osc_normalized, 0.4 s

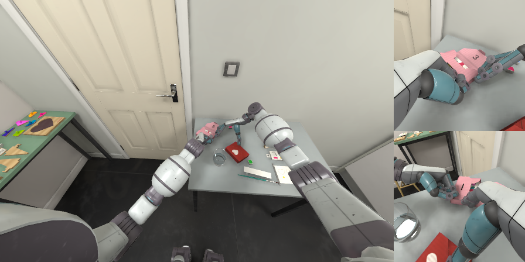R 673 -129 848, -60 17 -78, 46 88 -16, 119, tips 21 -23 147, 29 137 151, 6 139 149. L 658 -24 810, 27 -62 -74, -84 -52 14, 0, tips 47 -80 126, 30 -55 78, 8 -50 80. Base. Camera 115 9 1539, 66 8 -75, 12 -99 0

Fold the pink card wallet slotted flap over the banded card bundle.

[0.043, 0.035, -0.001, 0.003, -0.003, 0.185, -0.99, 0.000, 0.000, 0.000, 0.000, 0.000, 0.000, 0.000, 0.000, 0.000, 0.000, 0.000, -0.006, 0.000, 0.000, 0.000, 1.00, 0.000, 0.000, 0.000, 0.000, 0.000, 0.000, 0.000, 0.000, 0.000, 0.000, 0.000, 0.000]
